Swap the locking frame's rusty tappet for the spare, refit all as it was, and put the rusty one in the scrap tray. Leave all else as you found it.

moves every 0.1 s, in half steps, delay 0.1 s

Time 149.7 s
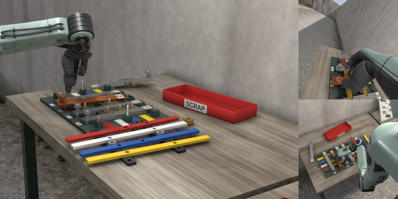C517 R441604626484597517487481597036t519529648i531584650m508583649r486549580e375554576

R545518532507466495500
R544518530508464493500
R543516528508466493500
R541516527506470493500
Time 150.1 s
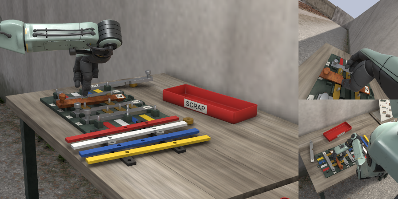C517 R451608633483597518461477589036t519529648i531584650m508583649r486549580e394548581

R530512521504478494500
R520508513502484495500
R509512505
R501518502
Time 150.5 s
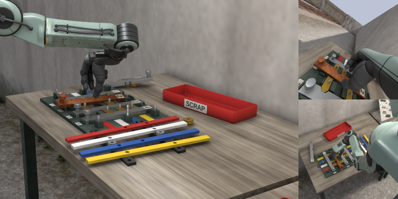C517 R456611636483597518449476582036t519529648i531584650m508583649r486549580e404544584

R500514500500500500500
hold
hold
hold
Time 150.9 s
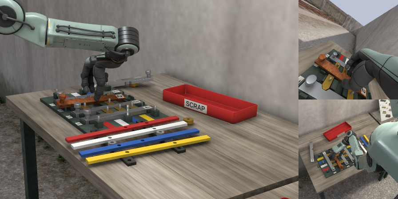C517 R456613636483597518448476582036t519529648i531584650m508583649r486549580e405543585

hold
R498488501
R500478500503500501500
R504484500506502504500
R506498500509504505500
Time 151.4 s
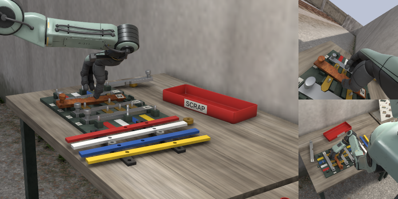C517 R456610636483597519449475582036t519529648i531584650m508583649r486549580e405543584

R504518500506504504500
R503536501503502503500t500501500i500499500m500499500
R503538501t500505500i500495500m500496500
R502534499t500508500i500492500m500492500
